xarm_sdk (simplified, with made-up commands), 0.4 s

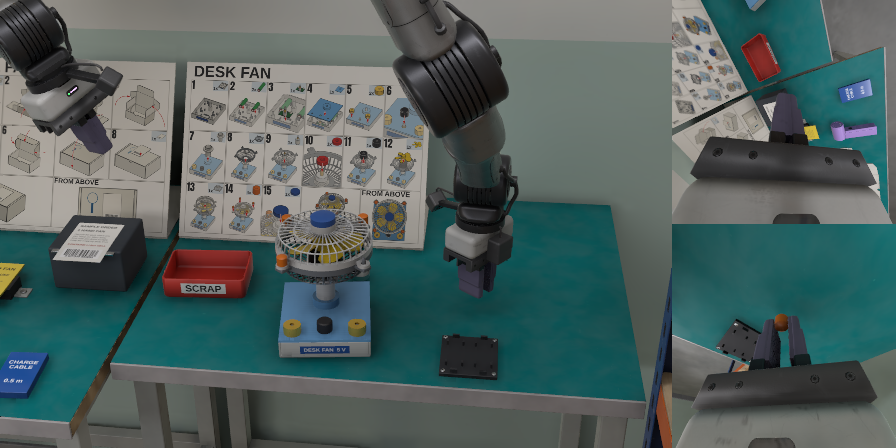R 347 -249 59, 0 1 -100, 99 14 0, 14. L -90 32 313, 36 -12 -92, -92 -21 -33, 0. Base. Camera -536 -1152 873, 50 71 -49, 81 -59 -3
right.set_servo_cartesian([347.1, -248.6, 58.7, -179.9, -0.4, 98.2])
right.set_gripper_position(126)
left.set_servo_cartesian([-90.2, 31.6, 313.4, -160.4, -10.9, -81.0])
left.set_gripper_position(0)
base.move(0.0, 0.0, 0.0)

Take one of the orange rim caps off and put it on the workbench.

right.set_servo_cartesian([358.9, -250.6, 16.3, -179.7, 0.0, 98.3])
right.set_gripper_position(252)
left.set_servo_cartesian([-90.1, 31.7, 313.2, -160.4, -10.9, -81.0])
base.move(-0.2, 0.1, 0.0)
